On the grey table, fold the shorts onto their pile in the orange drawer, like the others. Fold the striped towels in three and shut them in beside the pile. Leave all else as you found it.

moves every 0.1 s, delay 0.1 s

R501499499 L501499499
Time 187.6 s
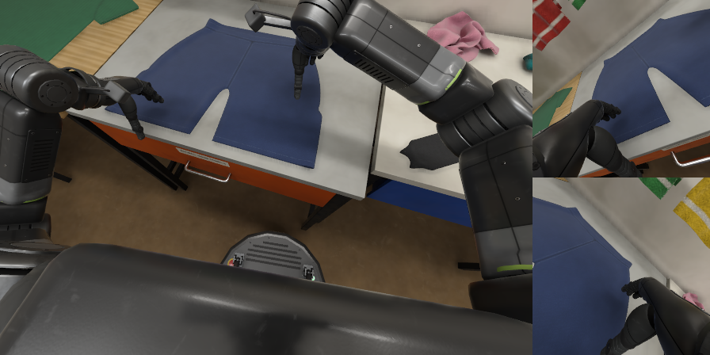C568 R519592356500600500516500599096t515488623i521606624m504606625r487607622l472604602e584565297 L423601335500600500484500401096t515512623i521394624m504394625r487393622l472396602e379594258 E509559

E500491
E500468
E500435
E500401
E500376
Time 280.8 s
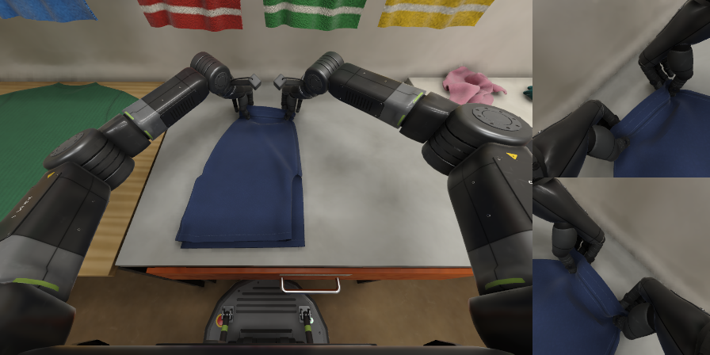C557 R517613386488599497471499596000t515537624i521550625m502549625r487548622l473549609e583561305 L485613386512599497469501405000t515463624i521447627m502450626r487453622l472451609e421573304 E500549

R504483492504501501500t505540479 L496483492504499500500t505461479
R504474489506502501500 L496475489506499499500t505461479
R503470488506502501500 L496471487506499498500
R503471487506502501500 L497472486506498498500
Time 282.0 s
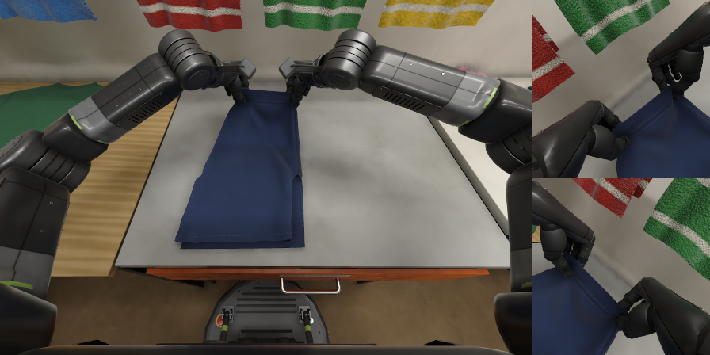C558 R518586370482596520477476594000t516537624i521550626m507550626r487548622l473549609e599552297 L485586371518596520475524406000t515461624i522446627m502450626r487454622l472451609e405569298 E500549

R502477479506502501500 L497478479505498499500
R502478478506503502500 L497477478505498499500
R502478477506503502500e509492493 L497478477506497499500
R502480476505502501500 L498479475506497499500
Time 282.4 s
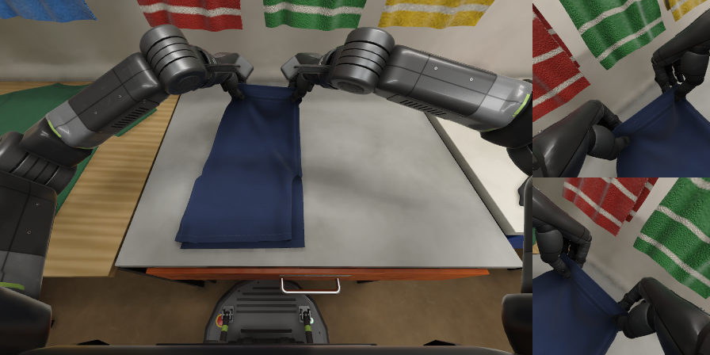C558 R517577362480594529480467592000t516537624i521550626m507550626r487548622l473549609e604550294 L484577363520594528478532408000t515461624i522446627m502450626r487454622l472451609e401568296 E500549

R502480476505502501500 L498480476506498499500
R502487483 L498487483504499499500
R502494493502501500500 L498494493
R502498499
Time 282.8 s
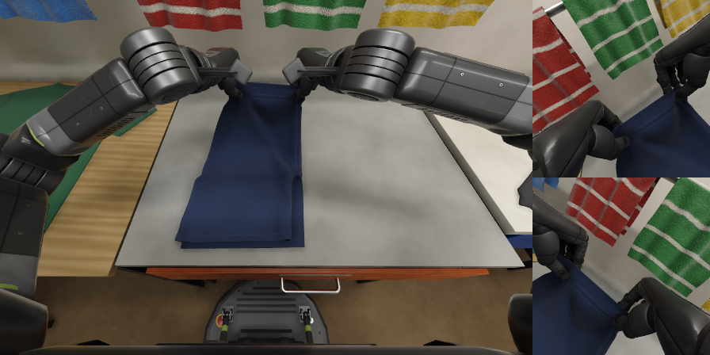C557 R517571355480592535482462591000t516537624i521550626m507550626r487548622l473549609e607548292 L484571355521591535480539410000t515461624i522446627m502450626r487454622l472451609e399567295 E500549

hold
hold
hold
hold
B494500500
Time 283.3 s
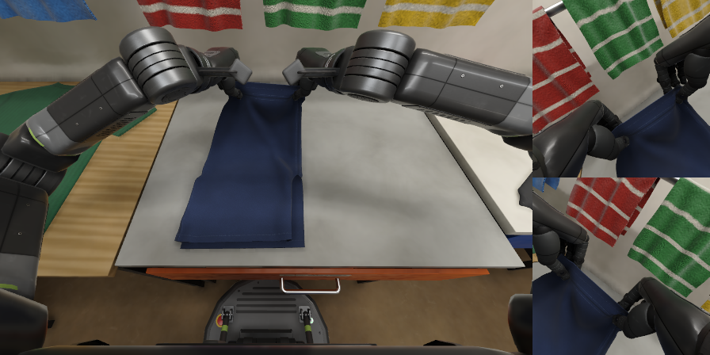C558 R517571355480591535482461590000t516537624i521550626m507550626r487548622l473549609e607548291 L484571355521591535480539410000t515461624i522446627m502450626r487454622l472451609e399567295 E500549

B483500500
B470500500
B458500500
B448500500
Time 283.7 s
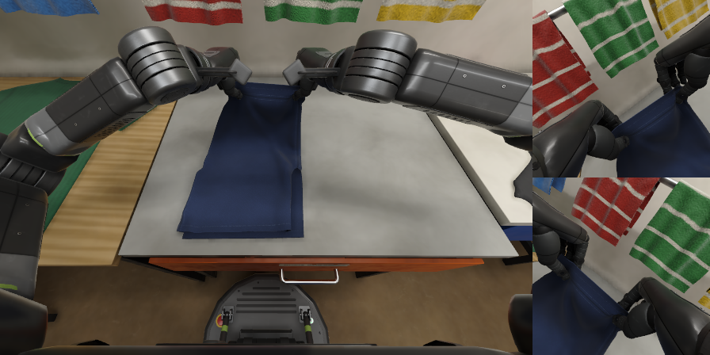C558 R517571353480591535482461590000t516537624i521550626m507550626r487548622l473549609e607547290 L484571354521591534480539410000t515461624i522446627m502450626r487454622l472451609e398566293 E500549

B442500500
B438500499
B437501499
B439501500
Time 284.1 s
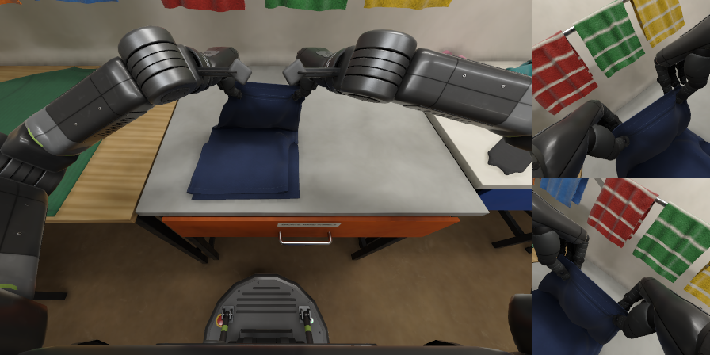C558 R517571354480591535482461590000t516537624i521550626m507550626r487548622l473549609e607547295 L484571355521591535480539410000t515461624i522446627m502450626r487454622l472451609e398566298 E500549

B445500500
B452500500
B462500500
B475500500
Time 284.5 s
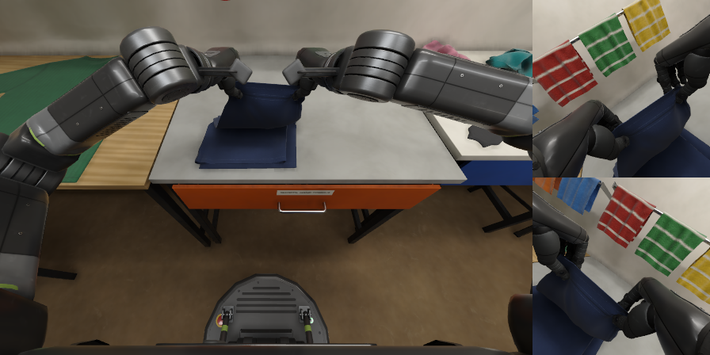C557 R517571355480591536482461590000t516537624i521550626m507550626r487548622l473549609e607548295 L484571356521591535480539410000t515461624i522446627m502450626r487454622l472451609e399567298 E500549

B487500500
hold
hold
hold
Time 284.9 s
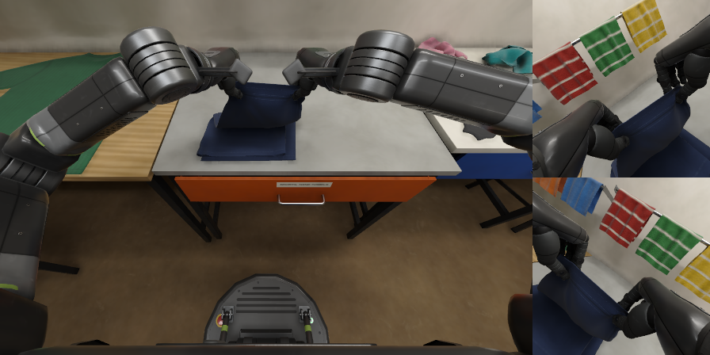C557 R517571355480591535482461590000t516537624i521550626m507550626r487548622l473549609e607548292 L484571355521591535480539410000t515461624i522446627m502450626r487454622l472451609e399567295 E500549

hold
hold
R500498498500500500500 L500498498500500500500
hold
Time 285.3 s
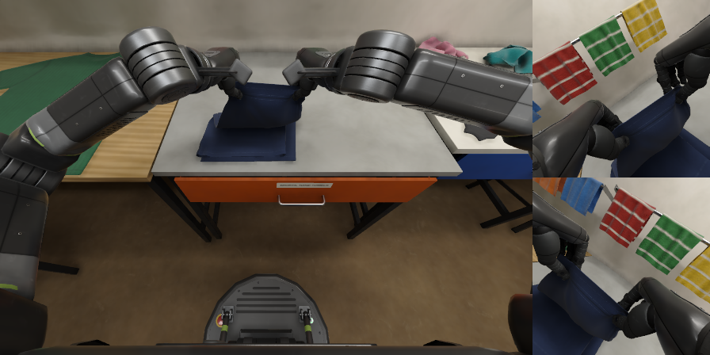C558 R517571355480591535482461590000t516537624i521550626m507550626r487548622l473549609e607548291 L484571355521591535480539410000t515461624i522446627m502450626r487454622l472451609e399567295 E500549

hold
hold
hold
hold
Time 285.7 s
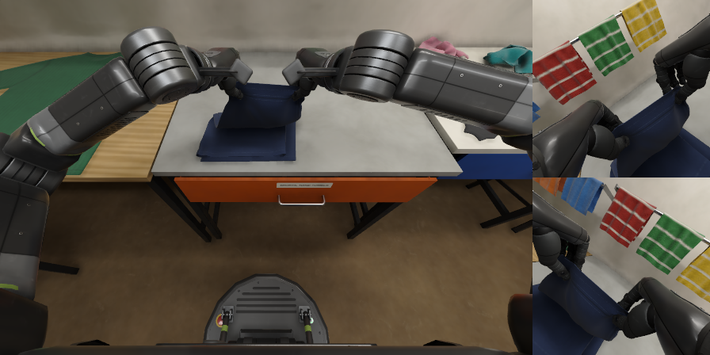C558 R517571355480591535482462591000t516537624i521550626m507550626r487548622l473549609e607548291 L485571355521591534480539410000t515461624i522446627m502450626r487454622l472451609e399567295 E500549

hold
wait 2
R501506491504501501500 L499506491504499499500
R501514483507501501500 L499513482507499499500
R501518478508501502500 L499518477508499498500
